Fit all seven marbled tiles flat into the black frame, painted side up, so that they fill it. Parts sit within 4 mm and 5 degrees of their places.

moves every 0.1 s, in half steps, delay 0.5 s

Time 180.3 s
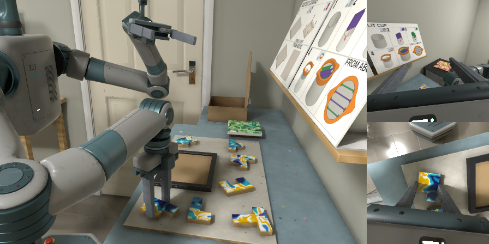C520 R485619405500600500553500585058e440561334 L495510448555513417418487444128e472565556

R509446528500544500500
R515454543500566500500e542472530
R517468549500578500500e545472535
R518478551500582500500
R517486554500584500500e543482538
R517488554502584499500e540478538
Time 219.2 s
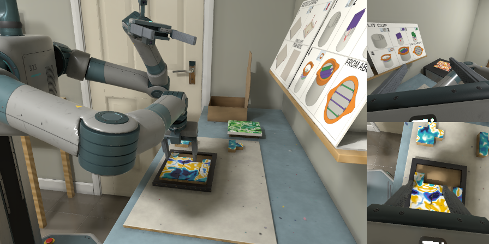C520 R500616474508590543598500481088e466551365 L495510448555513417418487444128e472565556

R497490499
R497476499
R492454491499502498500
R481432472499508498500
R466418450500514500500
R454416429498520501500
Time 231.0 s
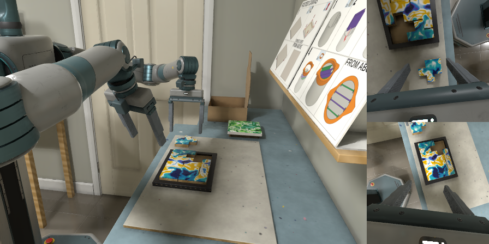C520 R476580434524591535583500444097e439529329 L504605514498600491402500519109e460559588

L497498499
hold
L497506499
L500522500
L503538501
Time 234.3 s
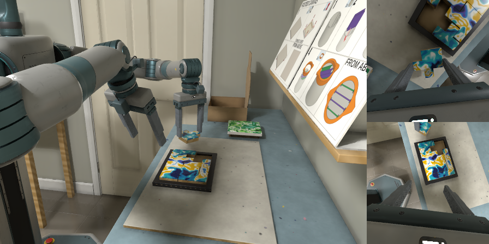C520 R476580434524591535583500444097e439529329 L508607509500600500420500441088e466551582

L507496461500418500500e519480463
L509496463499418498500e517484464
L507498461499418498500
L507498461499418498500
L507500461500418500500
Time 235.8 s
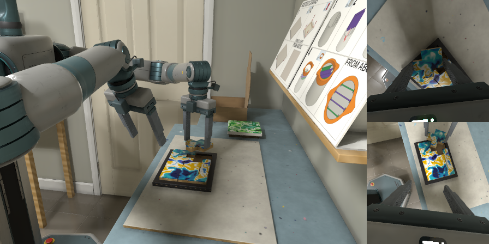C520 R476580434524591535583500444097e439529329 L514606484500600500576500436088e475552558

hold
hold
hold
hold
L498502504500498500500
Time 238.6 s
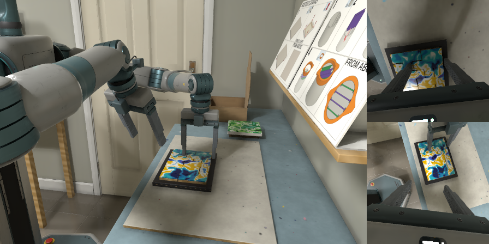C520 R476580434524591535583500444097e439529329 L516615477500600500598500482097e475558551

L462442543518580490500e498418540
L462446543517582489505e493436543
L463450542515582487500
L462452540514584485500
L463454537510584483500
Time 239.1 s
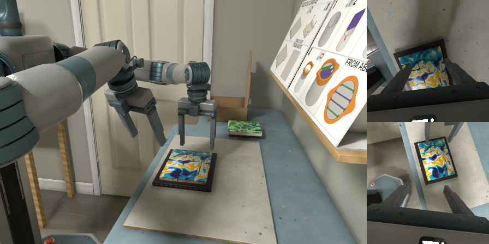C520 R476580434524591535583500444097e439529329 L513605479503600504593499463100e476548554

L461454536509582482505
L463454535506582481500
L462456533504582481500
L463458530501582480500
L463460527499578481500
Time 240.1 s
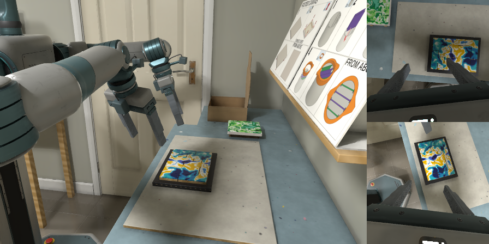C520 R476580434524590535583500444097e439529329 L499585494534594501503500400110e468529580

hold
hold
hold
hold
hold
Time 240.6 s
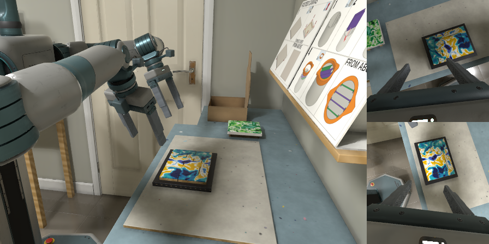C520 R476580434524591535583500444097e439529329 L494580498540590485464500407110e461527592

hold
hold
hold
hold
hold
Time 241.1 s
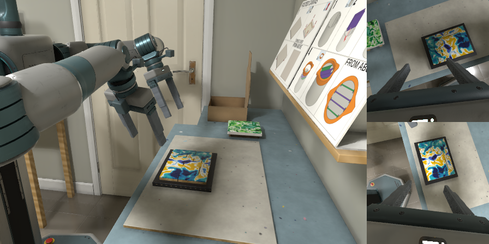C520 R476580434524591535583500444097e439529329 L494580498540591485464500407110e461528592

hold
hold
hold
hold
hold
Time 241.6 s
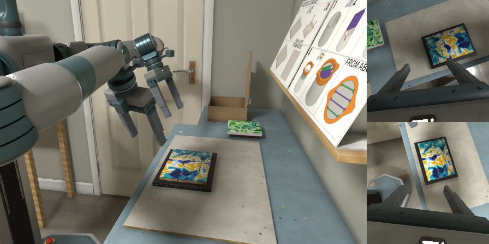C520 R476580434524591535583500444097e439529329 L494580498540591485464500407110e461528592

done
